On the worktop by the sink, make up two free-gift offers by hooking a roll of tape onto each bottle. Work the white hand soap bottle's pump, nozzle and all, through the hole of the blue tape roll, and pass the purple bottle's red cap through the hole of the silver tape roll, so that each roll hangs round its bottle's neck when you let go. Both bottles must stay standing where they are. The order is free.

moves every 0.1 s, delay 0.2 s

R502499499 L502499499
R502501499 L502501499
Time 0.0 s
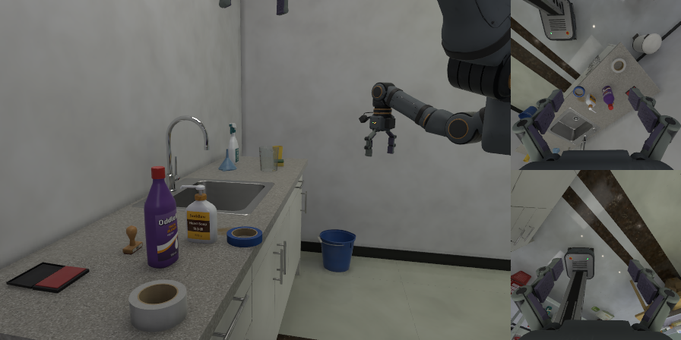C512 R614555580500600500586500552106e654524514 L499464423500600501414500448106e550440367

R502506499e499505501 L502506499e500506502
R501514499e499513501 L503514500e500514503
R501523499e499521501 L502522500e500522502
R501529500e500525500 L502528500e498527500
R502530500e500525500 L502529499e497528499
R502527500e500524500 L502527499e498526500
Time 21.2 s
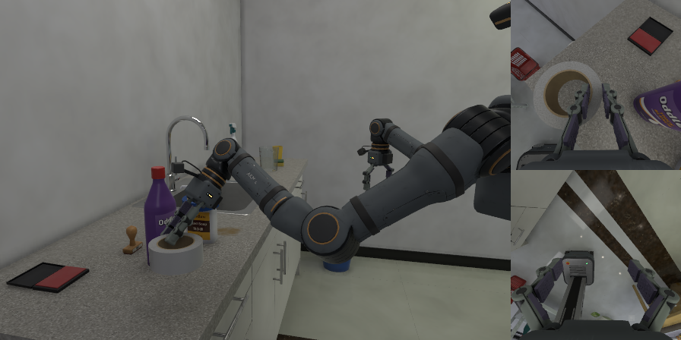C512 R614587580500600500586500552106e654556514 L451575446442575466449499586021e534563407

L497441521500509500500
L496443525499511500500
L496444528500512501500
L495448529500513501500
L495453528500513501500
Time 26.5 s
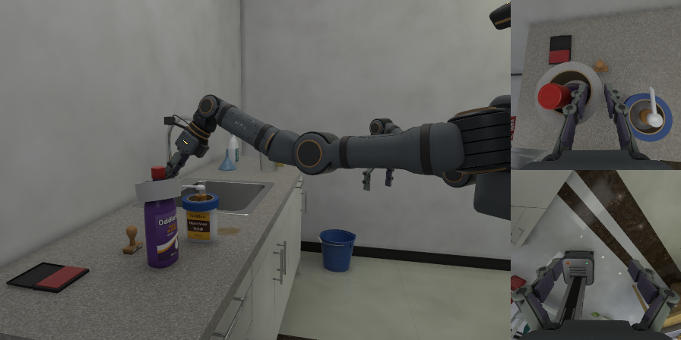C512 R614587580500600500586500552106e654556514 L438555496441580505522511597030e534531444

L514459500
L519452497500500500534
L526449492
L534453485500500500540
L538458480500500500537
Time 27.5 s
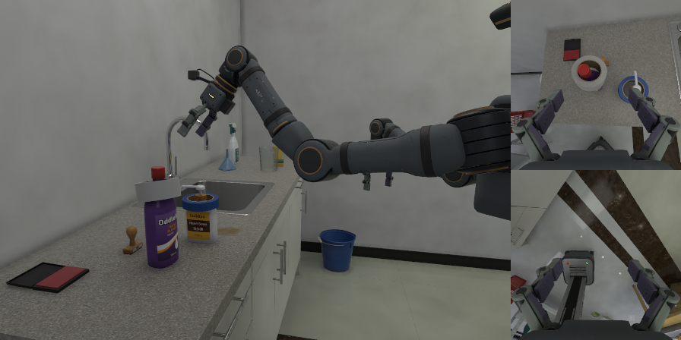C512 R614587580500600500586500552106e654556514 L457524488440580506523510597105e535535444

hold
L502499499
hold
hold
hold
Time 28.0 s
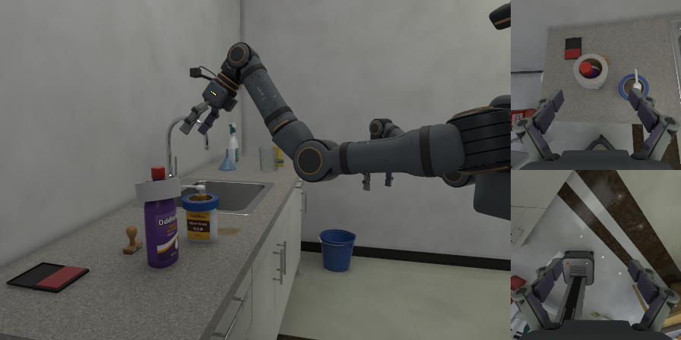C512 R614587580500600500586500552106e654556514 L458524487440580505522511597105e535535443

hold
hold
hold
hold
hold
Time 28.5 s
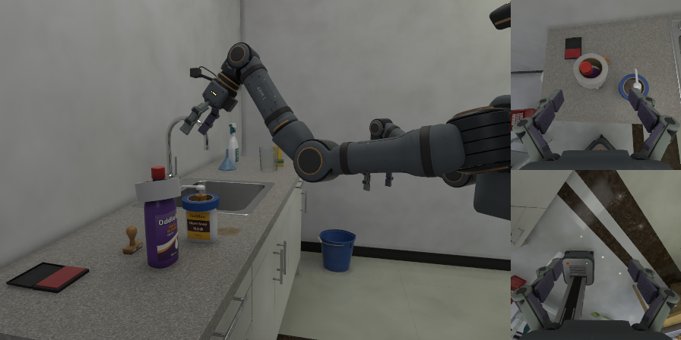C512 R614587580500600500586500552106e654556514 L458524487440580505522511597105e535535443

hold
hold
hold
hold
hold
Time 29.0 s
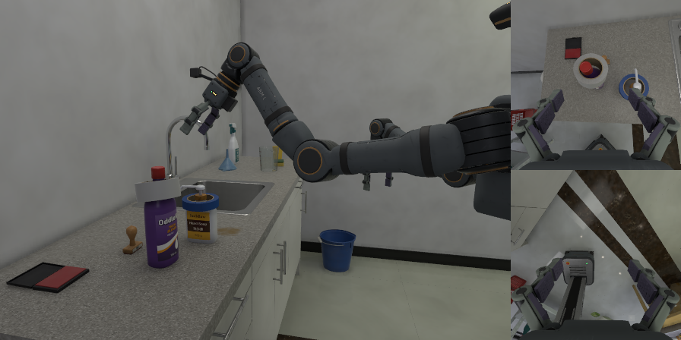C512 R614587580500600500586500552106e654556514 L458524487440580505522511597105e535535443

done
